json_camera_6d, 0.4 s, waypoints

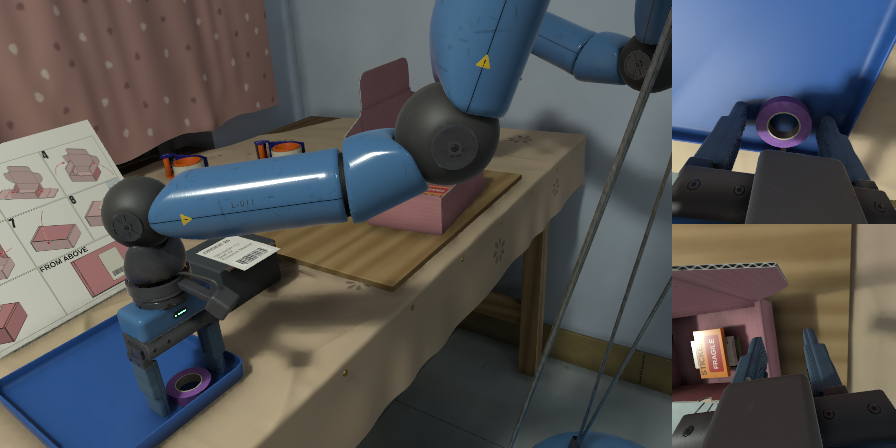R 245 -229 1129, -30 81 50, 49 -32 81, 40. L -179 191 636, 11 91 40, 62 -38 69, 74. Base. Camera 434, -11 -91 -41
{"right": {"position": [0.245, -0.229, 1.129], "rotation": [-0.816, -0.491, 0.307, 0.494, -0.316, 0.810], "gripper": 0.040}, "left": {"position": [-0.179, 0.191, 0.636], "rotation": [-0.777, -0.177, 0.604, 0.620, -0.378, 0.687], "gripper": 0.074}, "base": [0.000, 0.000, 0.000]}

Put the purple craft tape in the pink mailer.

{"right": {"position": [0.245, -0.229, 1.128], "rotation": [-0.816, -0.491, 0.307, 0.494, -0.316, 0.810], "gripper": 0.040}, "left": {"position": [-0.179, 0.190, 0.636], "rotation": [-0.777, -0.178, 0.604, 0.620, -0.378, 0.687], "gripper": 0.049}, "base": [0.000, 0.000, 0.000]}
